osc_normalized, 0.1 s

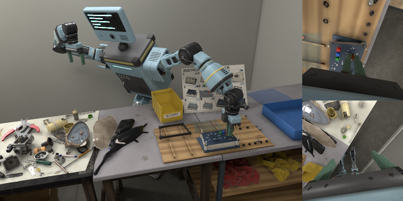R 393 -179 376, 0 0 -100, 0 -100 0, 110. L 253 780 80, 1 -1 -100, 71 70 0, 11. Base. Camera 1243 1065 792, -70 -55 -46, -59 81 -7

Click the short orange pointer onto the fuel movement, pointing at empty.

[0.000, 0.000, 0.000, 0.000, 0.000, 0.000, -1.00, 0.000, 0.000, -0.014, 0.000, 0.000, 0.000, 1.00, 0.000, 0.000, 0.000]
